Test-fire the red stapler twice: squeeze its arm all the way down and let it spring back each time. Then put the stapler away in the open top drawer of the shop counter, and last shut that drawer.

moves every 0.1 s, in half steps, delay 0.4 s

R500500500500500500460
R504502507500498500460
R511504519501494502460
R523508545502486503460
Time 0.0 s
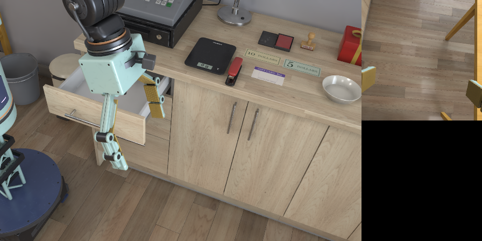C546 R492665396526595482461493408176e395510463

R536512569503476505460
R545516589503470505460
R549520596504468507460
R548520599506468506460
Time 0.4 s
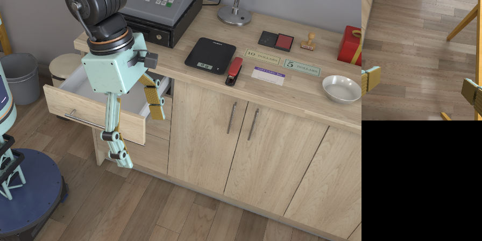C546 R493666398526595483464493407155e396510463

R550520598506466506460
R550518598506466503460
R551518600506466503460
R551520600505466502460
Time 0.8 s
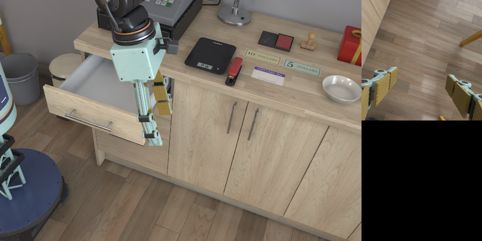C546 R503669417524597490485493401097e402511468

R551520600507466501460
R551520600507466501468
R550518598507466501500
R551520600509466500500
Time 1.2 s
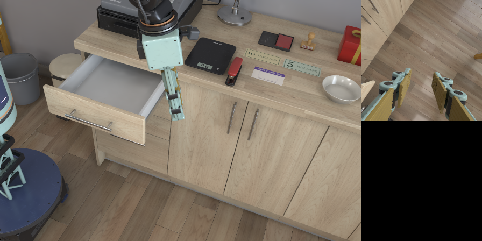C546 R513673438522598497510495401040e410514474

R550520598509466500500
R550518598508466498500
R551518600507466496500
R550518598507466496500
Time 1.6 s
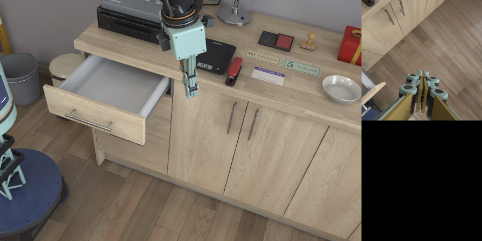C546 R524677459519598505534498406000e419519480

R550520598509468495500
R551520600509468495500
R551520600509468495500
R553518599509468495500
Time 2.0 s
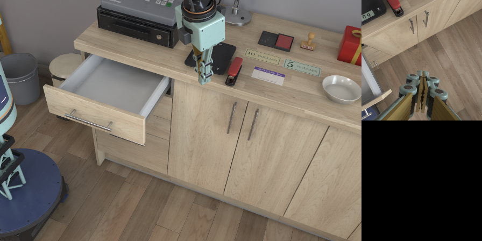C546 R535681479517598513556501417000e429525487

R553520599509468492500
R550520598509468491500
R550520598509468491500
R550518598510470490500
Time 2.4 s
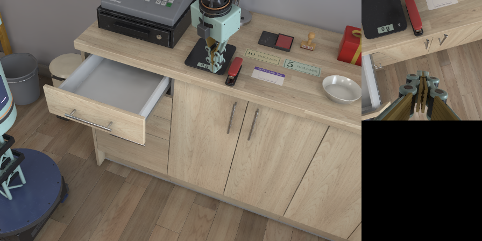C546 R545685500514597521574504433000e438532494

R549516592510472490500
R538514573509476491500
R527510549508484493500
R515504526506492494500
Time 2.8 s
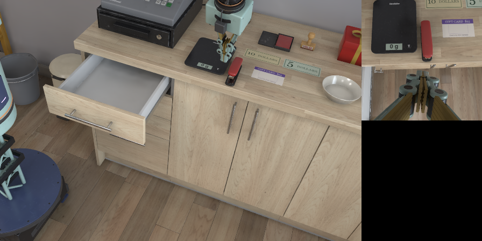C546 R556689521512595528588503452000e448540502

R507500508
hold
hold
hold
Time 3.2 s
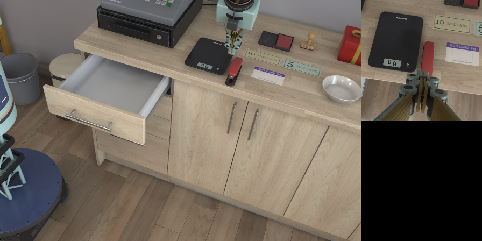C546 R563692535511594533594501466000e455548508

R500500500
R500504500
R504512503
R507526505
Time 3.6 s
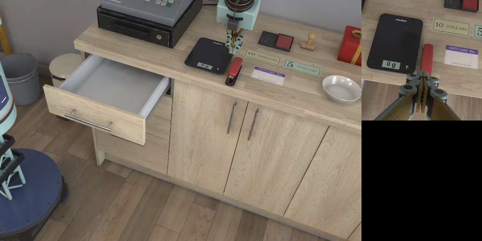C546 R564692535512593534594500466000e455548508

R516548507
R519566510
R520578512
R515576510
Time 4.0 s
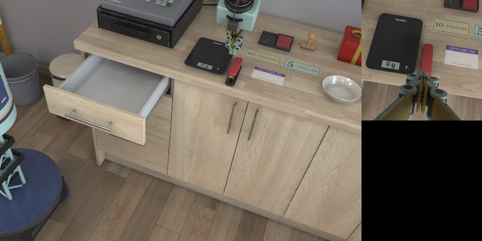C546 R564694536512593534594500466000e455549508

R507564505
R503552501
R500546500
R501548502
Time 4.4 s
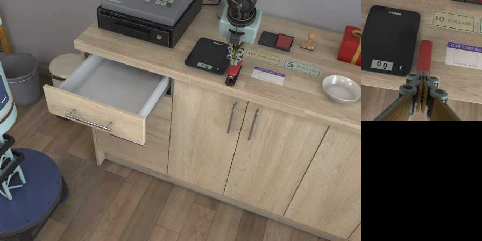C546 R568708538511593534594501467000e462558509

R502552503
R503548505
R503546505
hold
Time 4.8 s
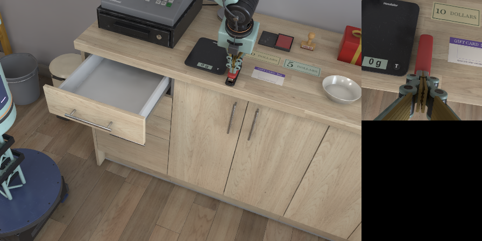C546 R568717538513593534594500466000e466564509

hold
R501530506
R503510505
R501486506
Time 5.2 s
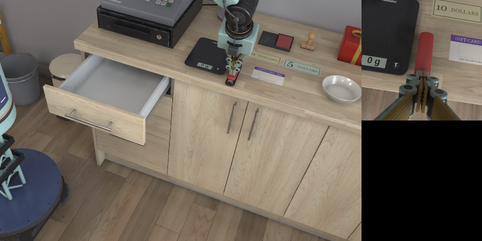C546 R568718537512594533594500466000e467565510

R501468506
R501474502
R500482500
R500496500
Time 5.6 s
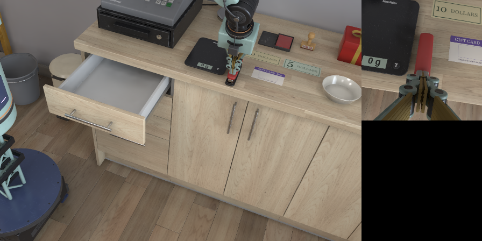C546 R568716538512593534594500466000e466565510

R500512500
R500536500
R500554500
R499556503
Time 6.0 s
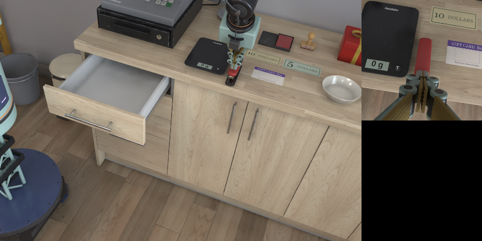C546 R569711538513593534594500466000e464561510

R500558504
R501546506
R503510501
hold
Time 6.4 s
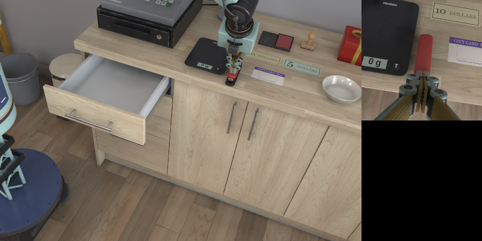C546 R568717537513593534594499466000e466564509

hold
R500522500
hold
R501522502
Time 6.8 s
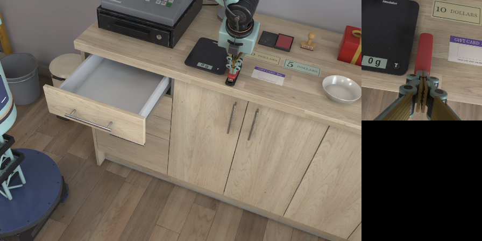C546 R568716538512593534594500466000e466564510

R502530503
R500538504
R501542506
R503542505500500500500
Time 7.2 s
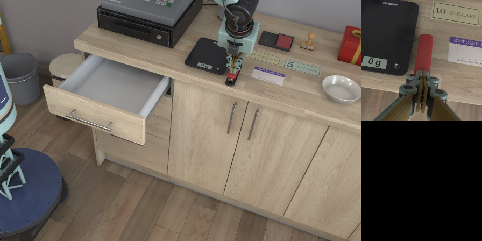C546 R568716538512593534594500466000e466564509

R503544505
R502546508
R502546508
hold
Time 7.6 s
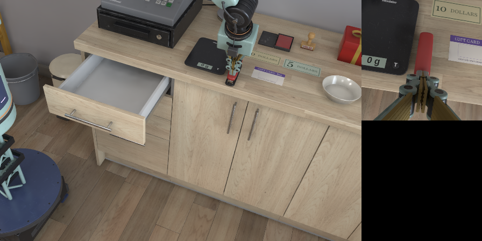C546 R568718537513593534594500466000e466565509

hold
R502528508
R502510508503500498540
R503484510503500498540
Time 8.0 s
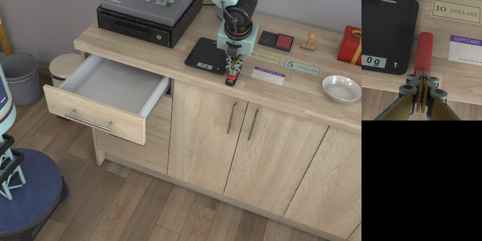C546 R568718537513593534594499466000e466565509

R504468511502500499540
R508470523503500501540
R511478535501498502540
R512484537500498500531
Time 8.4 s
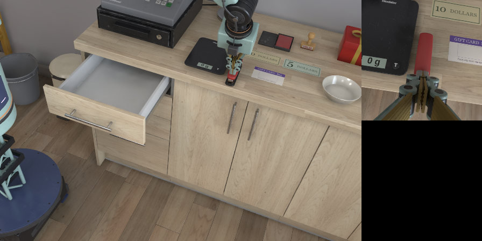C546 R568717537513593533594499466000e466564510

R510492531
R506500515
R503500505
hold
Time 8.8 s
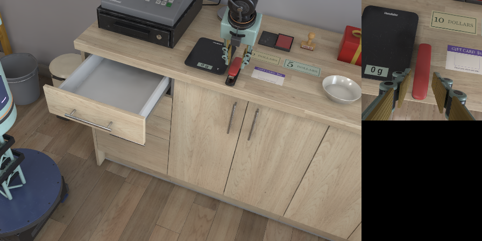C546 R570710543512593534594500467053e464562512

hold
R499512503
R501526506
R504544511
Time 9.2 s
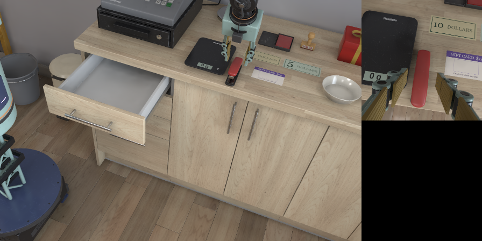C546 R571710546512593534594500467063e465563514

R505552513502500499460
R504548511502500499460
R504536507500502500460
R502516503500502500460
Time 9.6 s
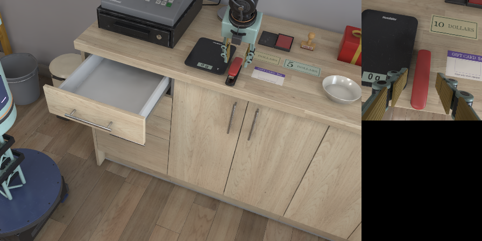C546 R571713547512593534594500467063e466564515

R500504500500500500460
R500502500500500500490
R500502500500500500490
R500502500499500498490
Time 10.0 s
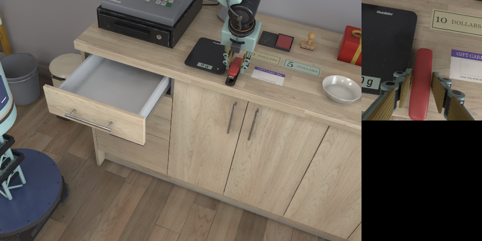C546 R572722549512593535594500466036e469570516

hold
R500502500500500500500
hold
hold
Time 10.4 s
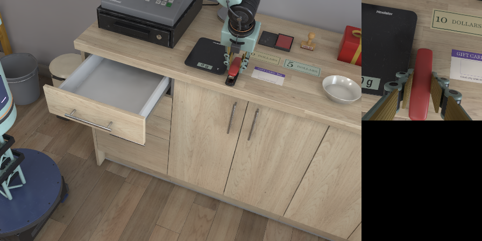C546 R572722549512593535594500466034e469570516

R500486500
R497468499500498500500
R483442498500496500500
R466428496500494500500
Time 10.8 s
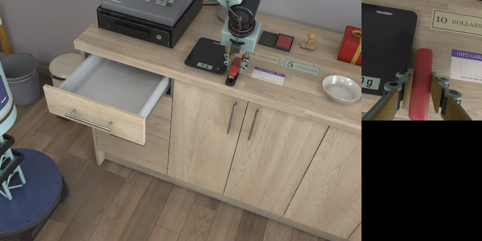C546 R572722549512593535594500466034e469570516

R434440493500490500500
R409468493499486503500
R393496493500486504500
R388508492500486504500
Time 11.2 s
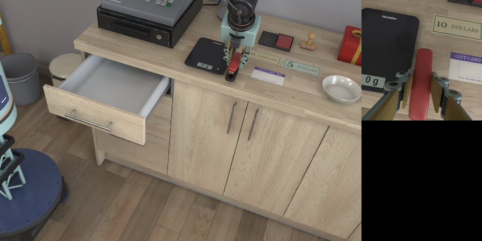C546 R570714549512593535595499468034e467566516

R387512490500484504500
R388512492500484504500
R388512492498484505500
R388514492498484505500
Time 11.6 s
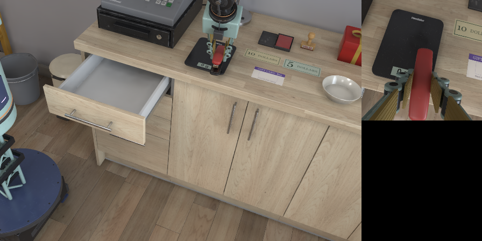C546 R551709547511593536597498476034e457551515

R388514492498484505500
R387512490500484504500
R387512490500484504500
R387512490501484506500
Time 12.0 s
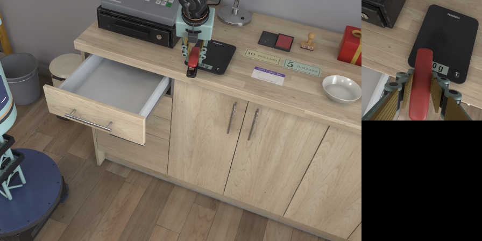C546 R527712545508593536599497486034e449541513

R388514492499484507500
R386514493498484505500
R386514493499484503500
R386512493500484504500
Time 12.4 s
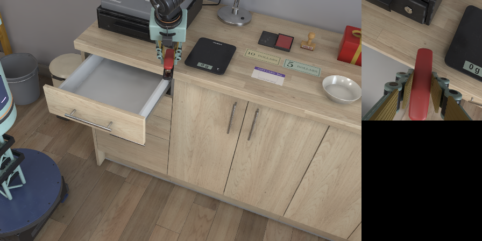C546 R504714543504593537600497496034e442534512

R392512492500486504500
R402512493500486504500
R424510495500488504500
R451506498498492505500
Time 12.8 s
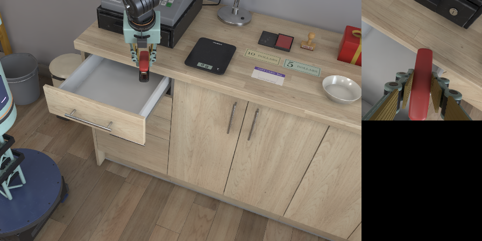C546 R483717542500593537600498505034e437529511

R477504499
hold
hold
hold
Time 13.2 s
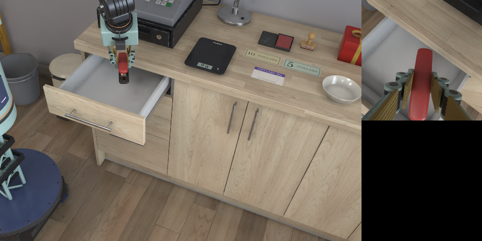C546 R462719540497593537599498514034e434527509

R500514500
R498534501
R498566501502500499500
R497588499
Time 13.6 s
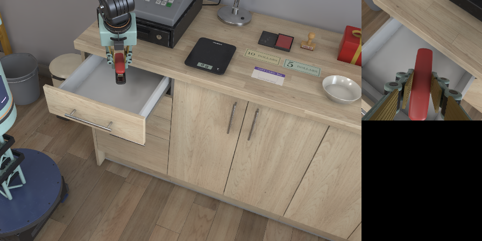C546 R460720540494593536599500516034e434527510

R500604500
R500610500
R499606498
R499596498
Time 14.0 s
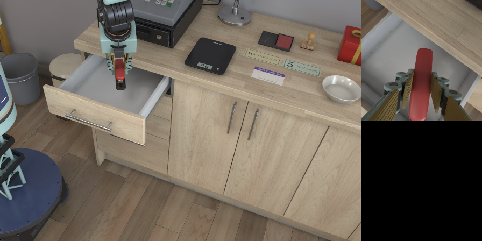C546 R459730540494593536599500516034e441533510

R501568497
R502542499
R500518500
R500506500
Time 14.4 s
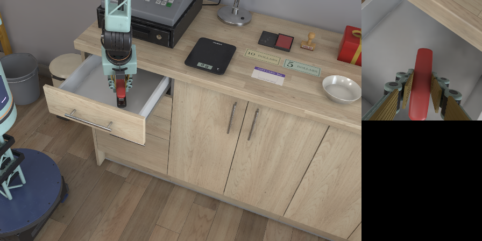C546 R459753541494593537599500516034e459554509

hold
hold
R501508502500500500528
hold
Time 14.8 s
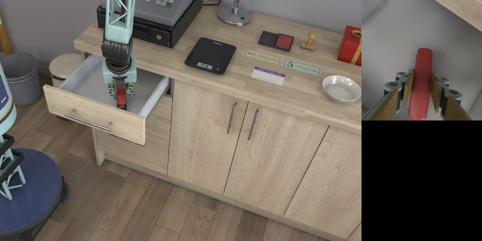C546 R459760540495593537599499516034e465563509

hold
hold
hold
hold
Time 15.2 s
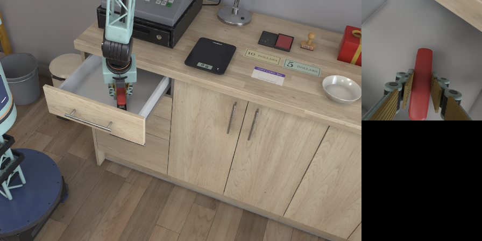C546 R459760540495593537599500516036e465563509

hold
hold
R500486500
R499470498
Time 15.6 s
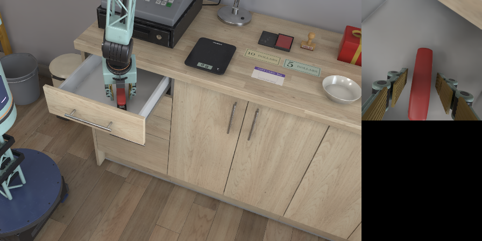C546 R459761541495593537599500516062e466564510

R498442497
R498424492500500500460
R490412478501500502460
R482412460501500502460
R474426437501500502460
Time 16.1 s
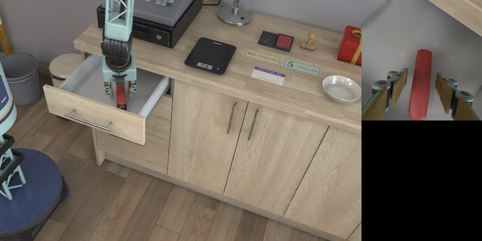C546 R459757540495593537599499516062e464561509

R466444423504500503465
R461470410
R458490404502498503500
R455500404502498503500
